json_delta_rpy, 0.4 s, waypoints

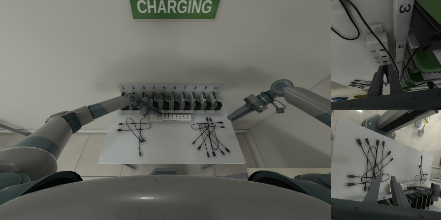R 457 -399 220, -15 55 -82, 0 83 56, 28. L 584 43 67, 0 -70 -71, 100 0 0, 15. Base. Head 0 56. Camera 127 -2 804, 56 0 -83, 0 -100 0

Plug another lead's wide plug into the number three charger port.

{"right": {"position": {"x": 0.1, "y": 0.0, "z": -0.1}}, "left": {"position": {"x": -0.4, "y": -0.4, "z": -9.2}, "rotation": {"roll": -0.4, "pitch": -0.4, "yaw": 0.0}, "grip": 0.00}, "base": {"forward": 0.1, "left": 0.1, "turn_left": 0.0}}
